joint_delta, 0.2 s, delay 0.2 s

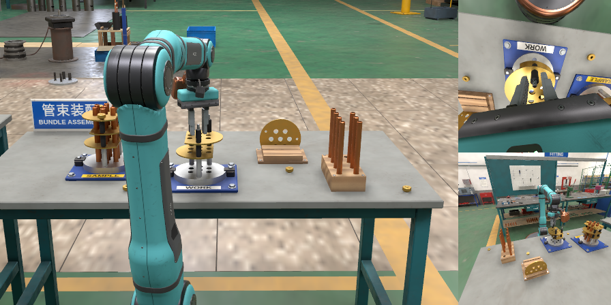R joints 29 -15 114 0 81 -29, 448 -211 178, 0 0 -100, -1 100 0, 26. Base. Camera -1176 277 680, 89 -32 -32, -34 -94 0

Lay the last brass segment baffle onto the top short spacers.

R527521407513567442497 B500500500
